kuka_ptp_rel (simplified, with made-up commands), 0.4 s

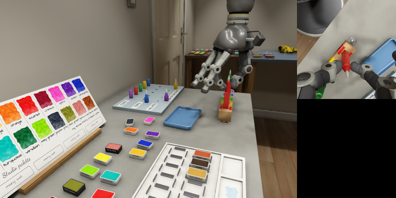R joints -37 21 5 142 -4 16 -40, 304 232 121, 1 5 -100, 22 97 5, 14, tips 0 -20 175, 30 98 175, 0 17 177, -30 103 174. Torso joints 830. Base. Camera -135 738 302, 84 -42 -34, -46 -89 -4

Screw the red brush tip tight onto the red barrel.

PTP_REL {A1 9.67, A2 0.96, A3 9.43, A4 -1.12, A5 -9.45, A6 2.81, A7 -29.53}
GRIP(20.6)
SET_thumb({thumb_x 0.0, thumb_y -5.9, thumb_z 1.1})
SET_index({index_x 0.0, index_y 1.2, index_z -0.6})
SET_middle({middle_x 0.0, middle_y 6.8, middle_z 1.1})
